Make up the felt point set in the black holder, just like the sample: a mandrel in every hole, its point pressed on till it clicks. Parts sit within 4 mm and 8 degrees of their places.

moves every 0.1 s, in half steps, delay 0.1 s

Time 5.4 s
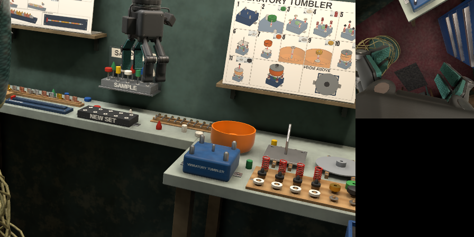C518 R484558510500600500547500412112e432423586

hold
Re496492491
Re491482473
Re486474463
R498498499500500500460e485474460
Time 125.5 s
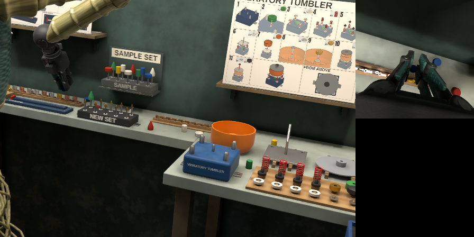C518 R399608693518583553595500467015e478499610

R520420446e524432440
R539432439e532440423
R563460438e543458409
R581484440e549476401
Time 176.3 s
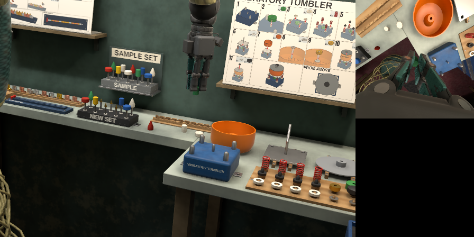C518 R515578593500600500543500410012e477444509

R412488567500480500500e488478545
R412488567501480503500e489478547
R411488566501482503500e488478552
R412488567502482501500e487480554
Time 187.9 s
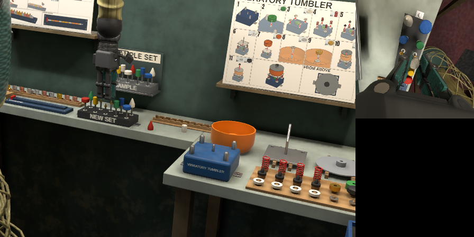C518 R447606639499600500468500405021e448437594

Re497504508
R500500500
hold
R500500500
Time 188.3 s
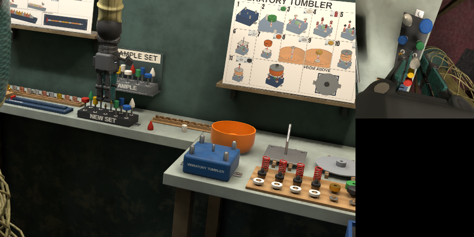C518 R447607639500600500467500406023e448437595

hold
hold
hold
hold
hold
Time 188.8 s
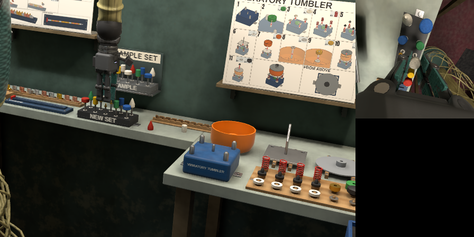C518 R447607639500600500467500406024e448437595

hold
R501500498
hold
hold
hold
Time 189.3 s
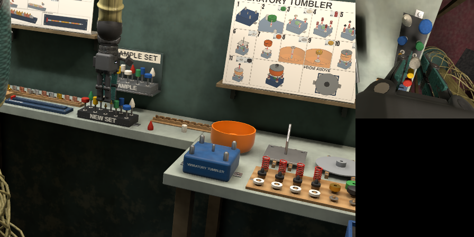C518 R447607639500600500467500406024e448437595

R499504502
R499508502
R500510500
R500510500
R498510499
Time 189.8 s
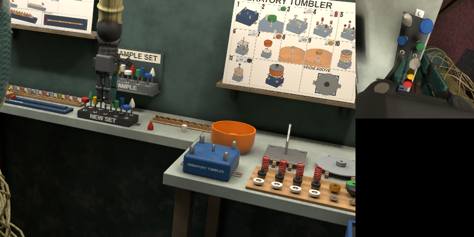C518 R447608639500600500467500406024e448439597

R498510499
R500510500
R499510502
R499510502
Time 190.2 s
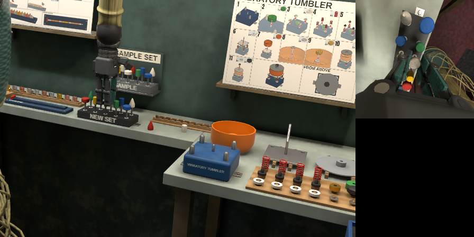C518 R447611639500600500467499406024e448440599

R500508500
R500508500
hold
R500500500
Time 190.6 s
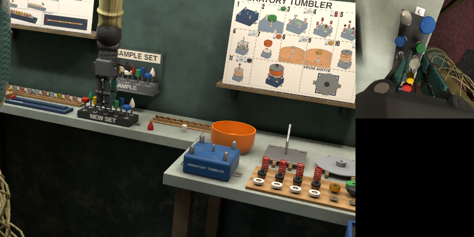C518 R447611639500600500467500406024e448441599

hold
hold
hold
hold
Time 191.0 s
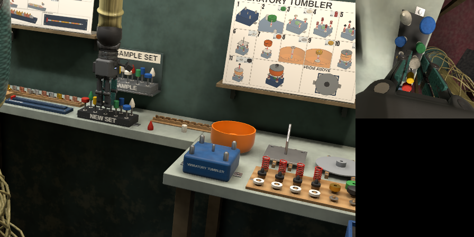C518 R447611639500600500467500406024e448441599

hold
R500500500500500500510
R500500500500500500506
hold
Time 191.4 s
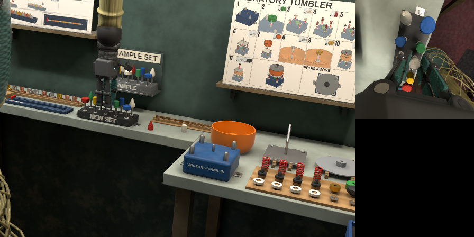C518 R447611639500600500467500406035e448441599

hold
hold
R497488501
R497472501
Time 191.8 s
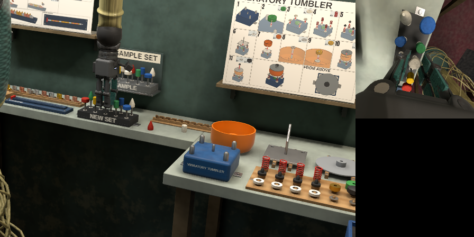C518 R447611639500600500467499406031e448440598

R500462500
R504460498
R517468492500494500500
R534478484500486500500e530492453
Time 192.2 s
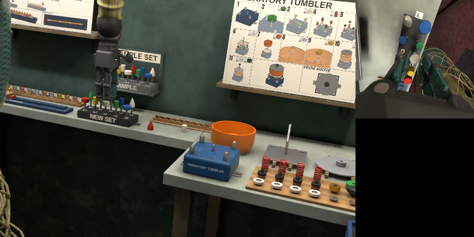C518 R448603639500600500469500405031e450435590

R558492473500476500500e552506441
R577500464500468500500e570518426
R590506460500464500500e577528419
R593508462500464500500e574532417
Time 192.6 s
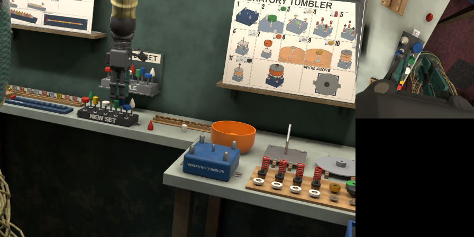C518 R464602632500600500490500400031e464439575

R593512469500464500500e572540420
R596516476500464500500e569548425
R598522484500464500500e564554436
R598528491501466498500
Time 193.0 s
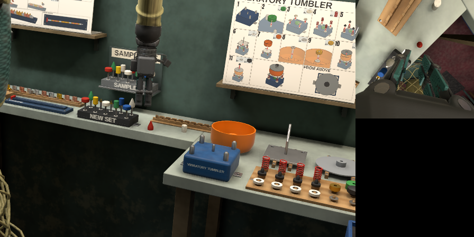C518 R485605626499600500518500402031e480449558

R598530498499466497500
R598534503499468497500e550568466
R591534506501470498500e544564476
R581530506501472498500e536558480
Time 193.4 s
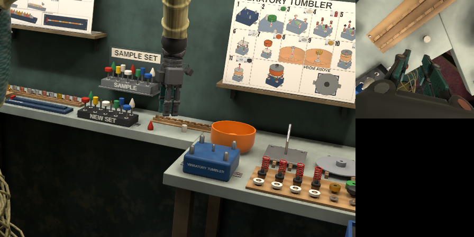C518 R506612626499600500541500409031e491464549

R561526505501478498500e525546490
R538522503501486498500
R518518505
R505516503
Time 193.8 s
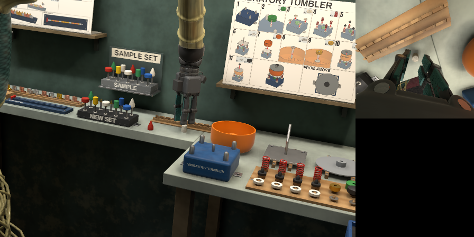C518 R516617627500600500551500414031e496472547

R501510503
hold
R499500502500498500500
hold
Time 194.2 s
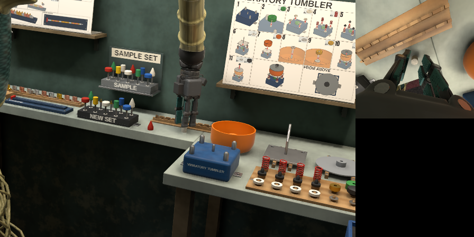C518 R516619627500600500551500414031e496473547

hold
R498510499
R498520499
R500522500
